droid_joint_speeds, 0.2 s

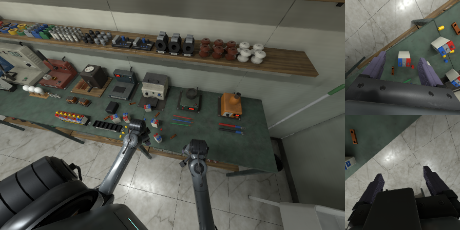R joints 11 -5 -42 97 12 -108 31, 391 31 1132, 0 0 -100, 0 -100 0, 94. L joints -18 -2 14 122 11 -105 -44, 307 339 1103, 0 -1 -100, 34 94 -1, 74. Torso joints 742. Base. Camera 213 41 1859, 40 31 -86, 60 -80 0

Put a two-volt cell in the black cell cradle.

[0.00, 0.00, 0.00, 0.00, 0.00, 0.00, 0.00, 0.00, 0.64, 0.02, 0.49, -0.40, -0.38, -0.22, -1.33, 0.21, 0.000, 0.000, 0.000, 0.00]
